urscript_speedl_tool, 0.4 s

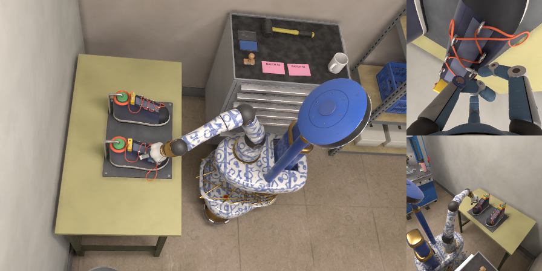R 34 1818 766, -53 83 17, -7 15 -99, 26, tips 0 28 103, 15 8 132, -15 9 133. Base. Camera 1962, 15 89 44, 99 -17 0

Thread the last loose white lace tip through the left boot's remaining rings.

speedl(in_tool([0.001, 0.002, 0.019, -0.01, 0.00, -0.02]), a=5)
rq_move(209)
set_thumb([0.000, 0.000, -0.005])
set_index([0.000, 0.000, 0.000])
set_middle([0.000, 0.000, 0.000])
set_base([0.000, 0.000, 0.000])
